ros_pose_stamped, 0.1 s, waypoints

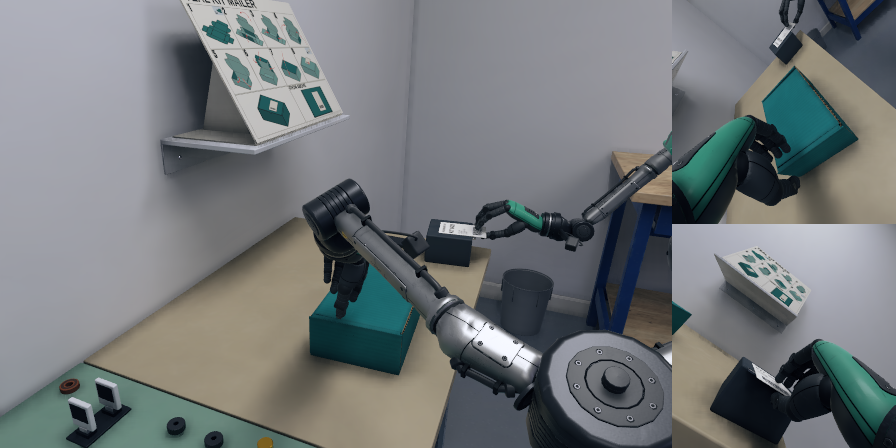R 428 -400 80, 82 12 -55, 55 9 83, 13, tips 15 33 125, 21 61 126, 4 62 125, -13 63 122, -27 66 109. L 556 157 140, 17 0 -99, -13 99 -2, 33, tips 15 -23 124, 21 -71 125, 4 -72 125, -13 -72 122, -27 -74 109. Base. Camera 301 741 521, 39 -84 -37, -90 -43 1
right_pose: {position: {x: 0.4276, y: -0.3997, z: 0.0800}, orientation: {x: 0.573, y: 0.670, z: 0.357, w: 0.309}}
right_gripper: {position: 0.0134}
right_thumb: {thumb_x: 0.0154, thumb_y: 0.0328, thumb_z: 0.1248}
right_index: {index_x: 0.0207, index_y: 0.0606, index_z: 0.1257}
right_middle: {middle_x: 0.0040, middle_y: 0.0619, middle_z: 0.1253}
right_ring: {ring_x: -0.0125, ring_y: 0.0626, ring_z: 0.1215}
right_little: {little_x: -0.0270, little_y: 0.0658, little_z: 0.1088}
left_pose: {position: {x: 0.5559, y: 0.1570, z: 0.1403}, orientation: {x: -0.063, y: 0.994, z: -0.007, w: 0.085}}
left_gripper: {position: 0.0335}
left_thumb: {thumb_x: 0.0153, thumb_y: -0.0228, thumb_z: 0.1245}
left_index: {index_x: 0.0210, index_y: -0.0710, index_z: 0.1253}
left_middle: {middle_x: 0.0041, middle_y: -0.0716, middle_z: 0.1253}
left_ring: {ring_x: -0.0127, ring_y: -0.0717, ring_z: 0.1218}
left_little: {little_x: -0.0272, little_y: -0.0740, little_z: 0.1089}
base: {forward: 0.0000, left: 0.0000, turn_left: 0.000}

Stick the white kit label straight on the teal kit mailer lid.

right_pose: {position: {x: 0.4274, y: -0.3998, z: 0.0794}, orientation: {x: 0.574, y: 0.670, z: 0.356, w: 0.308}}
right_gripper: {position: 0.0005}
right_thumb: {thumb_x: 0.0154, thumb_y: 0.0397, thumb_z: 0.1248}
right_index: {index_x: 0.0207, index_y: 0.0521, index_z: 0.1258}
right_middle: {middle_x: 0.0040, middle_y: 0.0553, middle_z: 0.1254}
right_ring: {ring_x: -0.0126, ring_y: 0.0559, ring_z: 0.1216}
right_little: {little_x: -0.0270, little_y: 0.0603, little_z: 0.1088}
left_pose: {position: {x: 0.5554, y: 0.1559, z: 0.1403}, orientation: {x: -0.067, y: 0.994, z: -0.007, w: 0.084}}
left_gripper: {position: 0.0337}
left_thumb: {thumb_x: 0.0154, thumb_y: -0.0225, thumb_z: 0.1245}
left_index: {index_x: 0.0210, index_y: -0.0711, index_z: 0.1256}
left_middle: {middle_x: 0.0042, middle_y: -0.0712, middle_z: 0.1259}
left_little: {little_x: -0.0272, little_y: -0.0739, little_z: 0.1089}
base: {forward: -0.0001, left: 0.0005, turn_left: 0.000}
